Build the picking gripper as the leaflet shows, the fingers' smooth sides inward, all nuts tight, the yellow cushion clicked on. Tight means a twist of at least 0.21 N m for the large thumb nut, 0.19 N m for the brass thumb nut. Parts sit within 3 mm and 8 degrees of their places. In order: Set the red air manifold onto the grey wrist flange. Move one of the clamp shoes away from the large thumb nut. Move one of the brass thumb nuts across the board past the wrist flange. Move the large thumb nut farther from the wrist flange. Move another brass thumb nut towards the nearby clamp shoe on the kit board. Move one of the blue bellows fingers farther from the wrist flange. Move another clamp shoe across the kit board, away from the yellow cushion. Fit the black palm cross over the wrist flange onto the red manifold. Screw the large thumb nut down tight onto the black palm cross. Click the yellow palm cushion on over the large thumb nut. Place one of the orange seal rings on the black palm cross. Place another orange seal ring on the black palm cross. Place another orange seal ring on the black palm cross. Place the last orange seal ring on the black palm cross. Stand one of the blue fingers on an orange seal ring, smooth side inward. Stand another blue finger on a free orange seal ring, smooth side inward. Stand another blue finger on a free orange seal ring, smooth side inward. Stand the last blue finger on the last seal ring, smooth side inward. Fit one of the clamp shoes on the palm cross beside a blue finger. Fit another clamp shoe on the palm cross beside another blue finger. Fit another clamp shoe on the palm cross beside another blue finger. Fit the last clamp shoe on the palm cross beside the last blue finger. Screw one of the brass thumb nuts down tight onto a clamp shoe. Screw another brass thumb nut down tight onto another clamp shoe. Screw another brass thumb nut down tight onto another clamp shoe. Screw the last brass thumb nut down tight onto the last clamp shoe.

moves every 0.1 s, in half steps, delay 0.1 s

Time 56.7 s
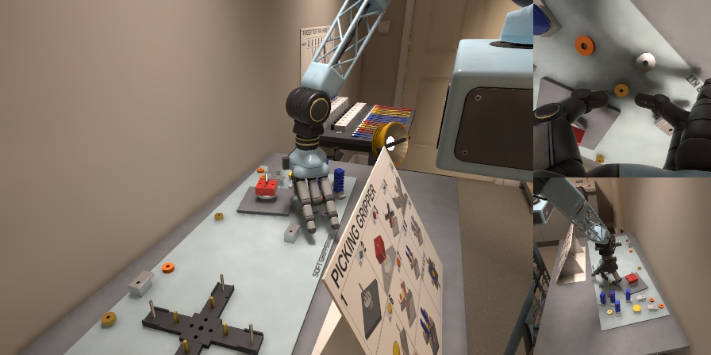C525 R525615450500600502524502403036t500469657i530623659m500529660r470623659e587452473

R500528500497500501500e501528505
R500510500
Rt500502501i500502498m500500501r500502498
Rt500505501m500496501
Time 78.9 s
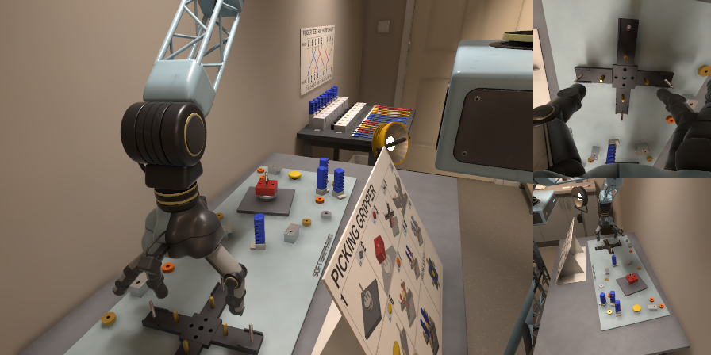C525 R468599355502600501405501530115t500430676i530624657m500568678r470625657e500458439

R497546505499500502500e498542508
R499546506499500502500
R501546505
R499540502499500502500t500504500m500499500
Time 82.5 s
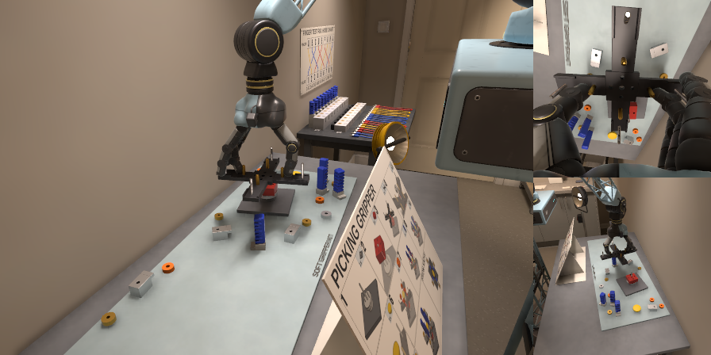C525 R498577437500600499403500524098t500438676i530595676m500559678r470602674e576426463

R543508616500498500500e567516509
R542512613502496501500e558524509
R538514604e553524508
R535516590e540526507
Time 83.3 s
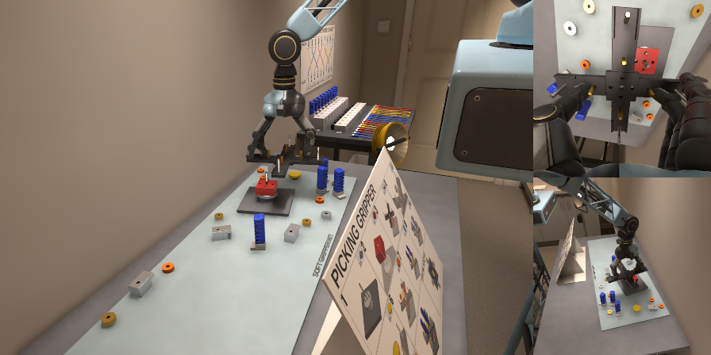C525 R513583476500600499402500521098t500438676i530595676m500559678r470602674e597436467

hold
R499498497502500501500
hold
hold
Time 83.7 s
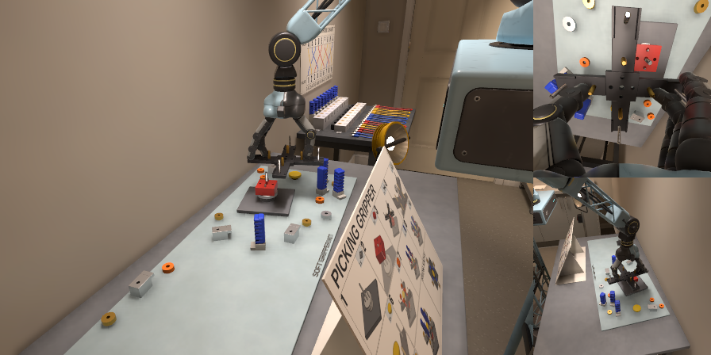C525 R513584476500600499402500521098t500438676i530595676m500559678r470602674e597436467

R491500495
R480502490500498500500
R465504484
R458504480500498500500
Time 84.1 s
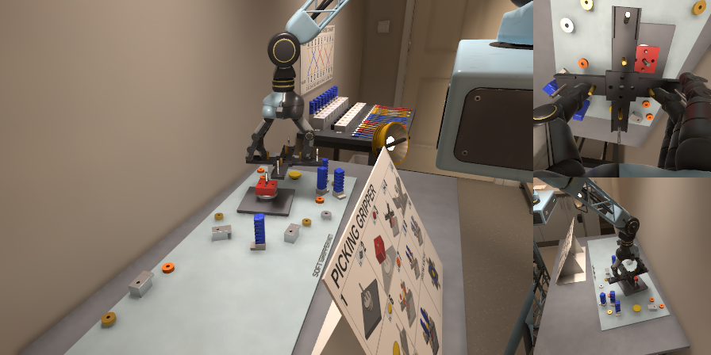C525 R511584475500600499402500521098t500438676i530595676m500559678r470602674e595436468

R453506477e465514507
R455506478499498502500e468518507
R464504483e472512504
R473502486e477506503
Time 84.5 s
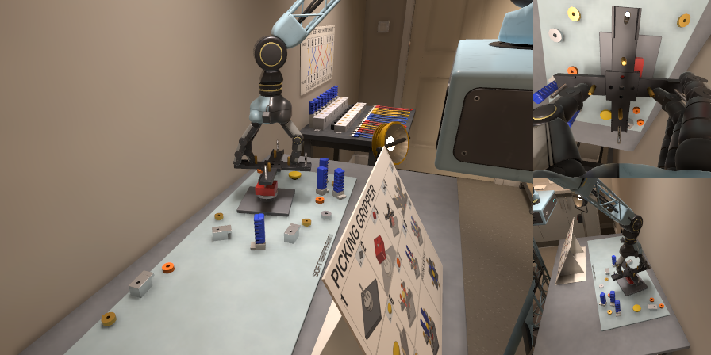C525 R502585471500600499402500519098t500438676i530595676m500559678r470602674e588439469

R486500492
hold
hold
hold
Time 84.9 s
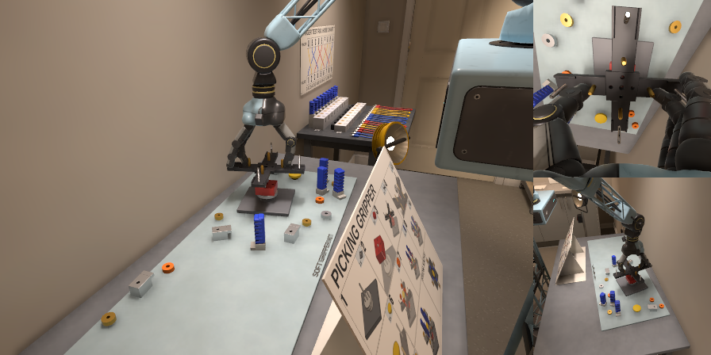C525 R498586470499600499402500519098t500438676i530595676m500559678r470602674e585440469

R499502497
R501506498
R501508498
R500510500
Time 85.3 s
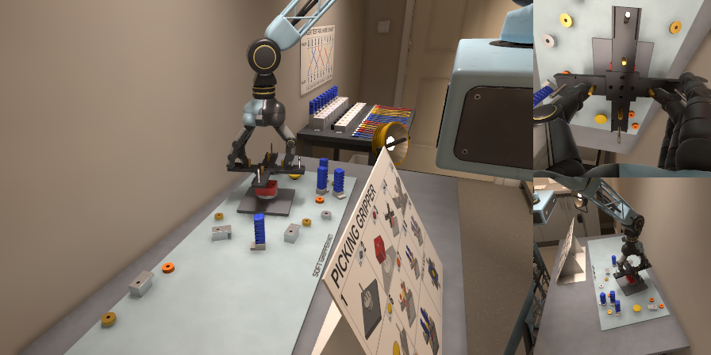C525 R499587469499600499402500519098t500438676i530595676m500559678r470602674e584440469

R500512500
R500510500
R500506500
hold
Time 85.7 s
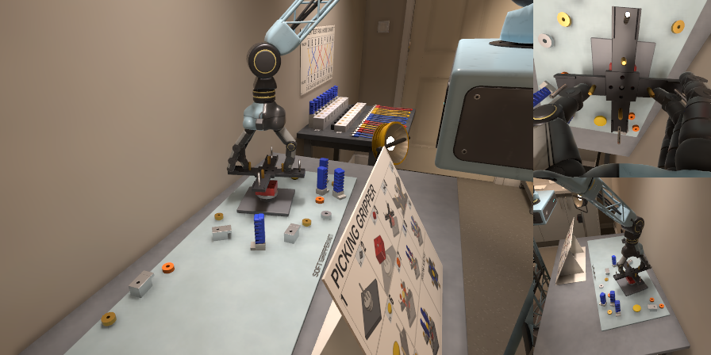C525 R499589469499600499402500519098t500438676i530595676m500559678r470602674e584442470

hold
hold
R500502500
R500508500
R500516500
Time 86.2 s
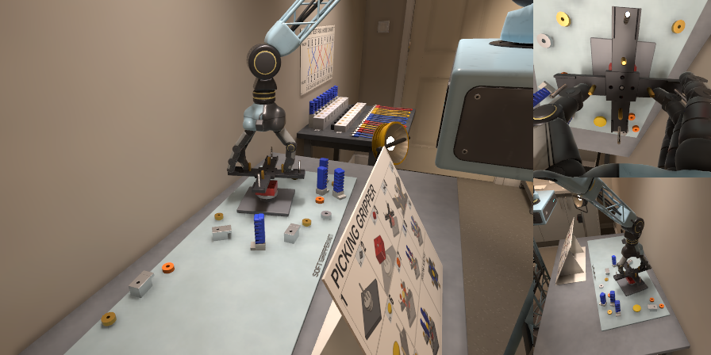C525 R499590469499600499402499519098t500438676i530595676m500559678r470602674e583442470

R500522500e497520505
R501524498e494524506
R501524498
R500518500
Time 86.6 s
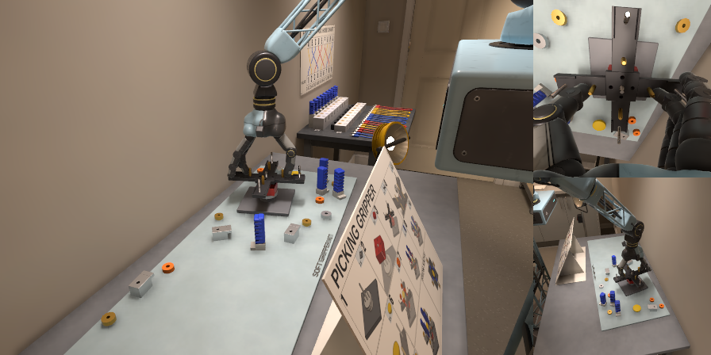C525 R499594469499600499402500519098t500438676i530595676m500559678r470602674e582446471

R500514500
hold
hold
Rt500510500i500499500m500485499r500505497
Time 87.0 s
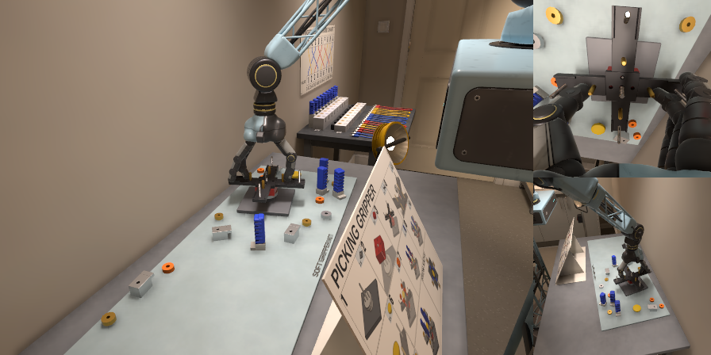C525 R499597470499600499402500519098t500438676i530595676m500559678r470602674e581447471

Rt500503500i500499500m500495500r500502499
Rt500499500i500501500m500501500r500501500
Ri500501500r500499501
Rt500499500
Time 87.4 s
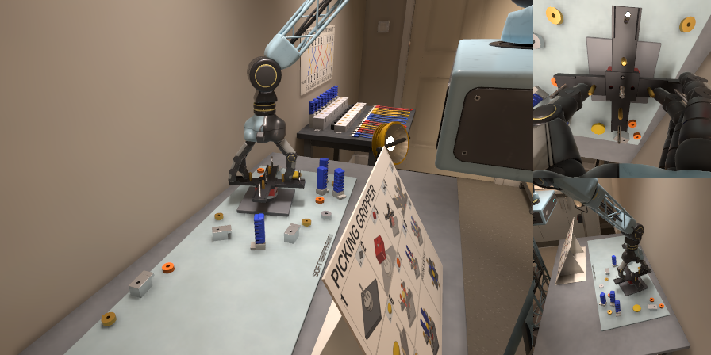C525 R499597470499600499402500519101t500436676i530596676m500561678r470603674e581447471

Rm500501500
R501498498t500497500i500505497m500502500r500504497
R500494500t500496501m500502500
R500476500t500497501i500504498
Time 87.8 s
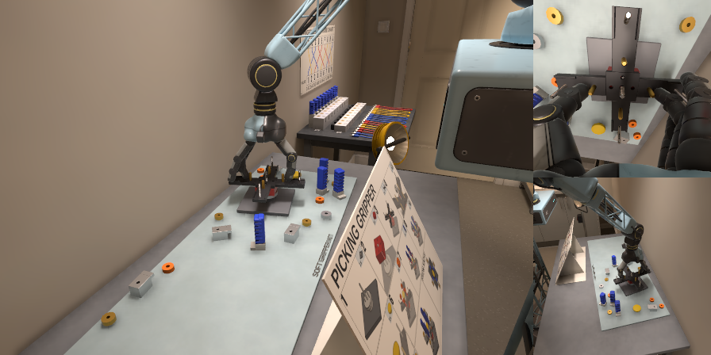C525 R499597469499600499402499519104t500435676i530598675m500562678r470601675e581447471

R501456498t500498500i500507496m500502500r500509495e514472492
R505444496500494500500t500496500i500514492m500505500r500511493e521464489
R511446493500488500500t500491499i500523484m500498500r500523482e523462488
R519452488500478500500t500495500m500493500e526466488
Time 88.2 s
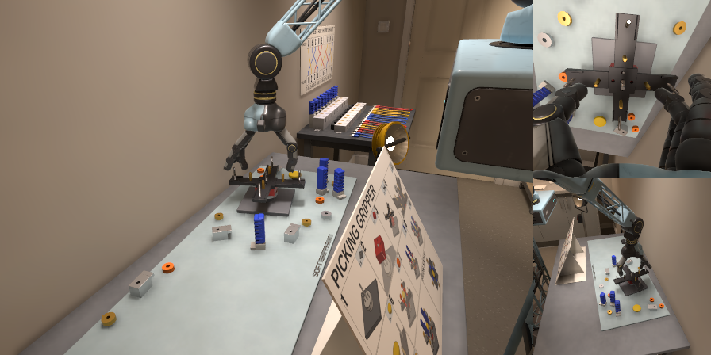C525 R499588469499600499401499516111t500431676i530610668m500565678r470607671e584442470

R528458484500470500500t500501500m500489500e533468487
R537468478500462500500t500506500m500489500e538470488
R540476475501456498500t500509499m500489500e538476490
R542484472501454498500t500510499m500489496
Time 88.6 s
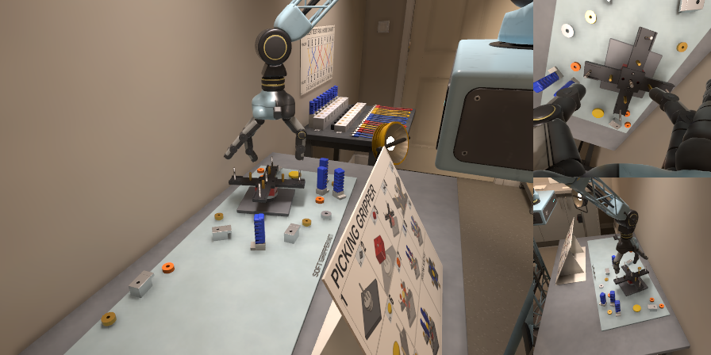C525 R505581465499600499400499493100t500430676i530624657m500553678r470619662e591435467

R541490473500454500500t500511500m500489491
R544498473500454500500t500511500m500489486e535492493
R542506472500454500500t500511500m500490486e533500496
R542514472499456497500t500510500m500491491e529502499
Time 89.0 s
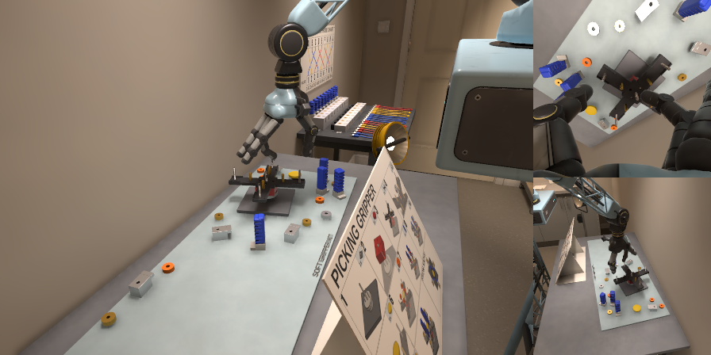C525 R514579460499600500408499461072t500442676i530624657m500537666r470619662e598431465

R541522473501456498500t500509497m500496496e523504500
R541532473500454500500t500510492m500497499e520512502
R543538474500454500500t500511488e520518505
R544550473500456500500t500511485e515528509
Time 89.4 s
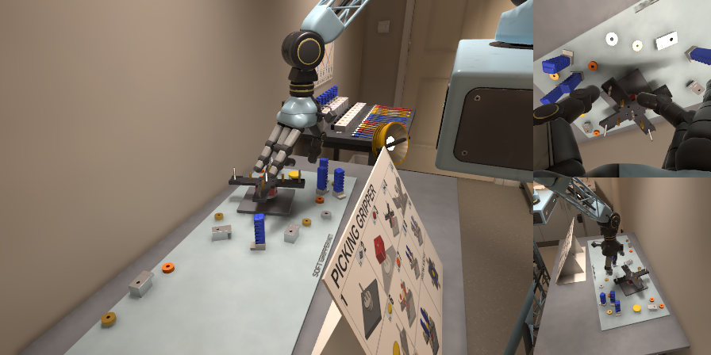C525 R523584454500600499426499433053t500455671i530624657m500531660r470619662e603433465

R542558472500456500500t500510489e507534511
R542566472501454498500t500504498m500497499e502542515
R541568473501454498500t500499505i500496503m500494498r500503497e502546515
R539566474500460500500t500496501i500501500m500501500r500506495e505546515
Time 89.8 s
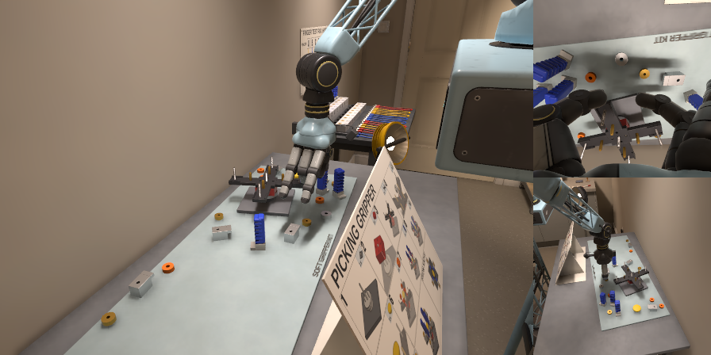C525 R532596449500600500452500413040t500465660i530624657m500529660r470619662e605440468

R532564477502466501500t500501497m500502501e501546514
R524554484502474501500t500504496e497540512
R516544489500482500500e497536510
R508526495t500500499i500499501m500496499r500500499e501524505
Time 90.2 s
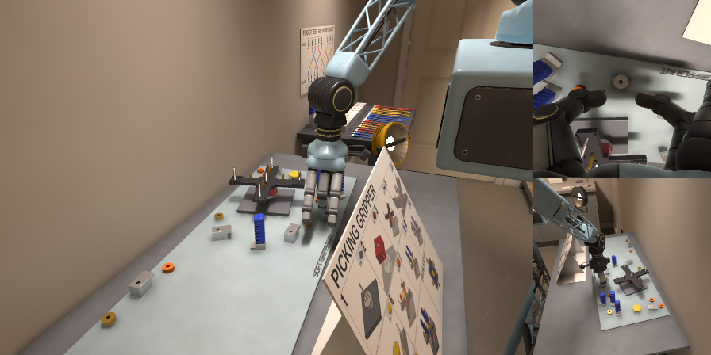C525 R538609445500600500473500404040t500466659i530624657m500530660r470624658e605449471

R504510498500498500500t500501500i500501500m500501500r500500499
Rt500501500m500501500r500501499
hold
R500500500
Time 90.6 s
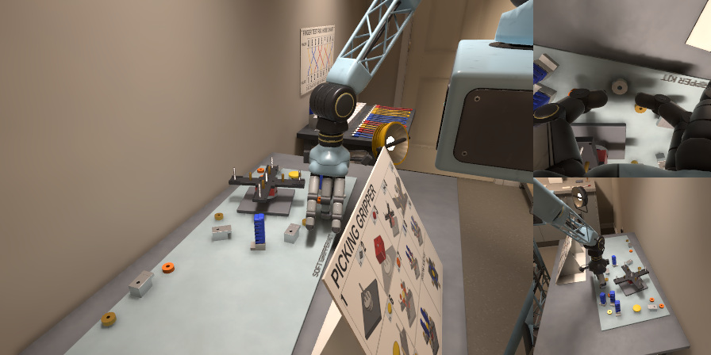C525 R539611444500600500475500403039t500467658i530625657m500529660r470625657e606452471

R499510502
R500520504501500498500
R500526504
R501528505
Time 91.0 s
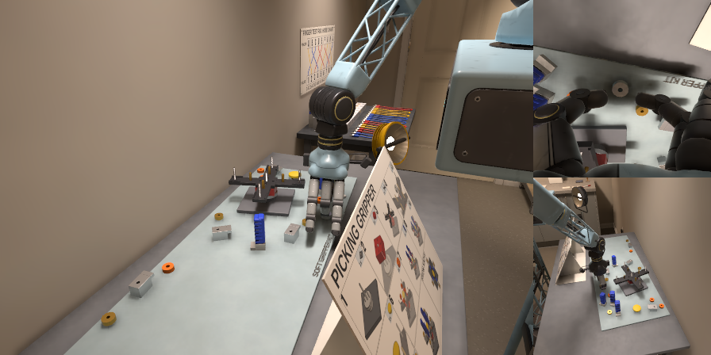C525 R539614445500600500475500403039t500467658i530624658m500530660r470625657e605454472

R501534503
R500538500e505544508
R499528502e504534505
Re503514502
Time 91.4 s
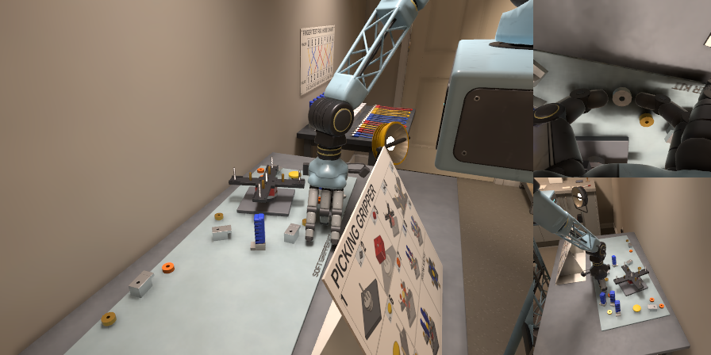C525 R538621445501600500475500403039t500467658i530624658m500530660r470625657e604460473

Rt500502500m500499500
Rt500505501m500496501
R501502498
Rm500496501
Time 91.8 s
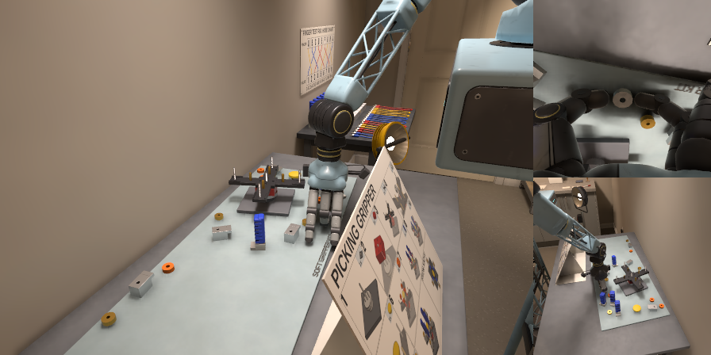C525 R539621445500600500475500403034t500470658i530624658m500527659r470625657e605462473

Rt500503500m500496500
Rt500503500m500495500
hold
Rt500498500m500500501
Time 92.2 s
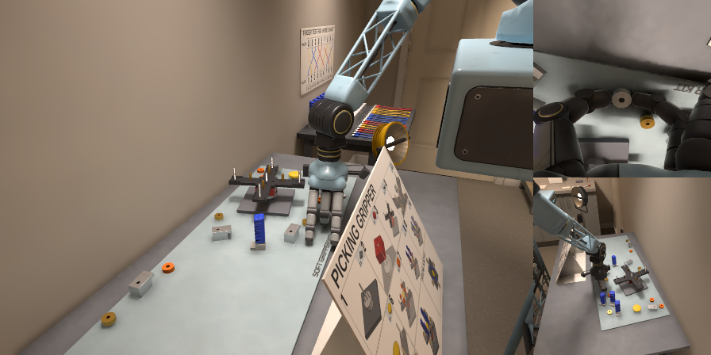C525 R539621445500600500475500403026t500473658i530624658m500523660r470625657e605462473

Rt500500499i500499500m500498499r500497502
Rt500501499i500495504m500496498r500493506
R500500500i500493506m500497499r500493506
R500486500t500503500i500494505m500496499r500492506
R501470503i500494504r500492506
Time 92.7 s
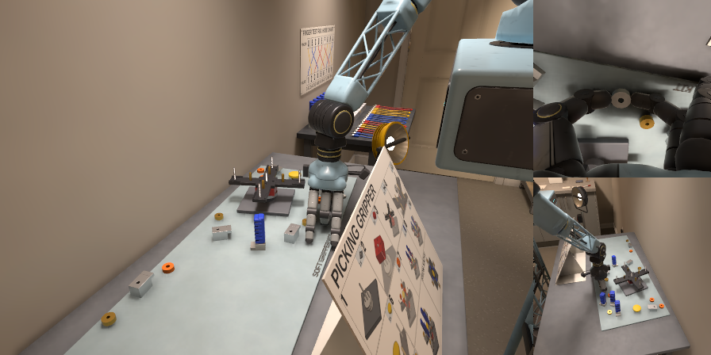C525 R538621445500600500475500403026t500473657i530618663m500522659r470620661e605462473

R502454501i500495503m500496499r500492506
R500444500t500503499i500497502r500492505e507444488
R500434500i500494504m500495499r500492505e507436484
R497428501500502500500i500493504r500492504e505428480
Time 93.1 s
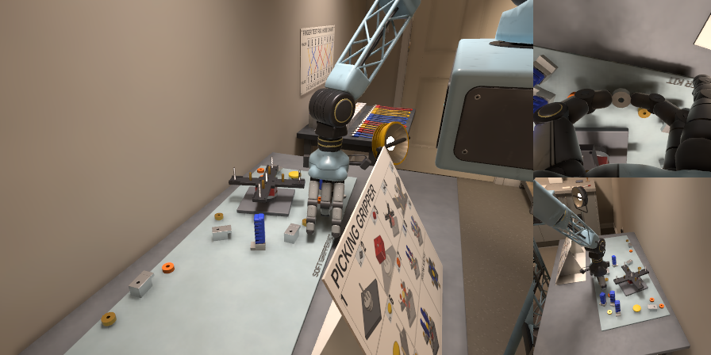C525 R539613445500600500475500403025t500473658i530611667m500522660r470610668e605453472

R483424509500508500500t500503499i500495503r500493504e496426479
R465426519500518500500i500496502m500495498r500495503e489432479
R446430533500528500500i500496502e475444483
R433436542498536499500e472458488
